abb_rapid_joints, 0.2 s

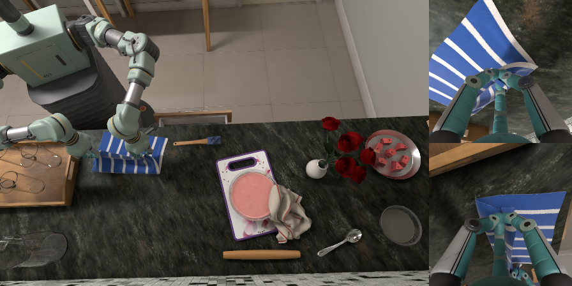R joints 101 7 -92 84 -120 111 107, 517 24 972, 7 -3 -100, -38 92 -5, 0, tips 0 -3 146, 4 6 148, -8 2 143. L joints 111 32 -114 76 -99 94 59, 602 230 971, 7 -2 -100, 68 73 3, 0, tips 0 3 148, 5 -5 148, -9 -5 148. Torso joints 308. Base. Camera 1020 394 1899, -34 11 -93, 41 91 -4
T_ROB_R: MoveAbsJ [101.0,7.4,-91.7,83.8,-119.8,111.3,107.5], vmax, fine, tool0;
T_ROB_R: g_MoveTo 0.0;
T_ROB_R: Set_thumb [0.0,-3.0,146.3];
T_ROB_R: Set_index [4.1,5.7,147.9];
T_ROB_R: Set_middle [-8.1,2.0,142.6];
T_ROB_L: MoveAbsJ [111.1,31.9,-114.4,76.3,-99.3,93.5,58.6], vmax, fine, tool0;
T_ROB_L: g_MoveTo 0.0;
T_ROB_L: Set_thumb [0.0,3.2,147.7];
T_ROB_L: Set_index [5.2,-4.6,148.2];
T_ROB_L: Set_middle [-8.9,-5.4,147.8];
Set_torso [307.6];
Set_base [0.0,0.0,0.0];

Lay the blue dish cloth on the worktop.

T_ROB_R: MoveAbsJ [98.5,7.0,-90.0,88.4,-119.2,111.5,112.7], vmax, fine, tool0;
T_ROB_R: g_MoveTo 31.5;
T_ROB_R: Set_thumb [0.0,21.5,128.8];
T_ROB_R: Set_index [-27.6,-16.2,117.9];
T_ROB_R: Set_middle [15.2,-9.1,124.9];
T_ROB_L: MoveAbsJ [111.7,35.8,-115.8,83.7,-100.0,94.3,61.1], vmax, fine, tool0;
T_ROB_L: g_MoveTo 40.6;
T_ROB_L: Set_thumb [0.0,-25.1,127.4];
T_ROB_L: Set_index [-27.5,15.9,117.2];
T_ROB_L: Set_middle [24.3,14.2,119.4];
Set_base [0.1,-0.1,0.0];
